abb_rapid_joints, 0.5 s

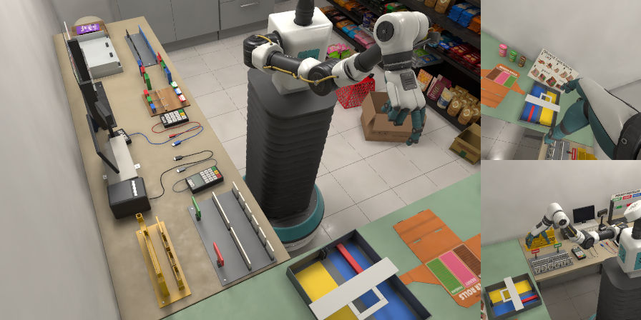R joints 99 -21 50 -11 -112 14, 611 -28 543, 0 0 -100, 100 0 0, 96, tips 15 -12 123, 24 105 124, 6 106 125, -10 40 66, -21 39 59. Torso joints 357. Base. Camera 1100 -596 1139, -63 20 -75, 31 95 0
MoveAbsJ [99.2,-21.4,50.4,-11.5,-112.2,14.3], vmax, fine, tool0;
g_MoveTo 96.0;
Set_thumb [15.1,-12.3,123.0];
Set_index [23.8,105.4,124.3];
Set_middle [6.1,106.3,125.3];
Set_ring [-9.7,39.9,66.1];
Set_little [-20.9,39.4,59.3];
Set_torso [356.9];
Set_base [0.0,0.0,0.0];

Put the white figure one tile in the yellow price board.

MoveAbsJ [95.2,-20.1,53.6,-13.4,-112.3,18.6], vmax, fine, tool0;
Set_thumb [14.9,-12.0,123.1];
Set_middle [5.4,106.3,125.3];
Set_ring [-9.8,39.9,66.0];
Set_little [-20.7,39.4,59.2];
